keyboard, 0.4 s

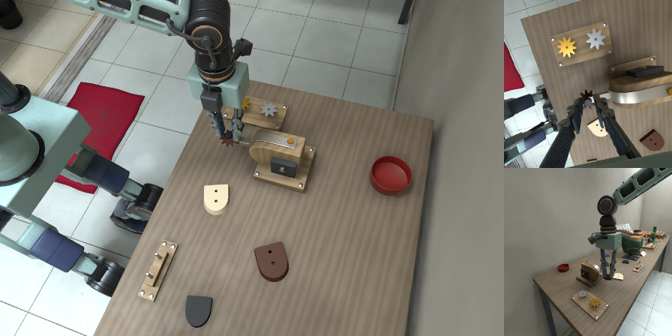R -91 650 441, -1 100 -1, 95 1 -30, 26. Base. Camera 746, -5 88 47, 100 6 0

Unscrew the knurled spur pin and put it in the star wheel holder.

> e49
